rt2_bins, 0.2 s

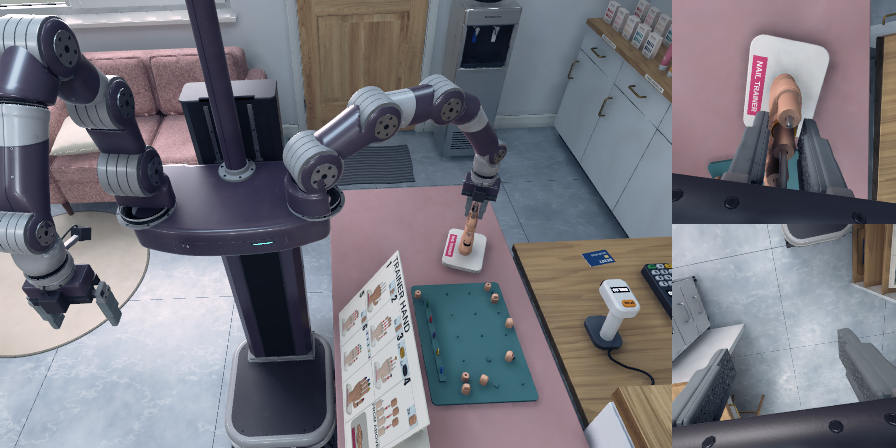R 341 -230 409, 0 0 -100, 0 100 0, 94. L -136 645 164, 0 -1 -100, 38 93 -1, 29. Base. Camera 834 220 1105, -71 1 -70, 4 100 -3

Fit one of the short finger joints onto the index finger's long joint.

0 128 128 128 128 128 128 0 128 128 147 128 128 128 177 128 128 128
